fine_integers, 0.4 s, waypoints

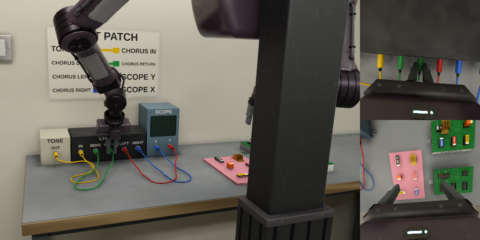R 370 -259 182, 24 0 -97, 0 -100 0, 110. L 570 232 50, 35 0 -94, 0 -100 0, 12. Base. Camera -706 473 440, 91 -36 -21, -36 -93 4
36983,-25926,18199,-31137,-39,-3872,11000,57047,23239,4972,-30864,69,-5627,1226,0,0,0

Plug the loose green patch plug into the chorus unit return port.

37049,-25914,18174,-31140,-38,-3849,11000,57861,23188,5116,-30819,-32,-6071,15,29,1,1
